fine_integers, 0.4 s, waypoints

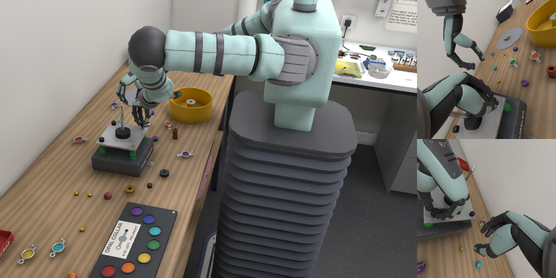R 514 -38 158, 0 0 -100, 82 57 0, 25, tips 13 21 104, 20 57 105, 5 58 105. L 448 44 127, 0 0 -100, -82 58 0, 9, tips 13 -28 104, 20 -50 105, 5 -48 105. Base. Camera 99 1081 822, 10 -82 -57, -98 -17 7
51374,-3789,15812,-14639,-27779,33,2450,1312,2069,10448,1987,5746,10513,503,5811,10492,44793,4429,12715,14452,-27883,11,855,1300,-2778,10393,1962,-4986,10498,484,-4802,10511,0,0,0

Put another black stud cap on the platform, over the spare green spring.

51461,-3700,15750,-14641,-27783,47,2488,1298,2052,10506,1988,5731,10510,499,5811,10484,44792,4494,12491,14455,-27882,8,0,1325,-3771,10093,1852,-4382,10298,535,-4403,10366,14,-2,-1
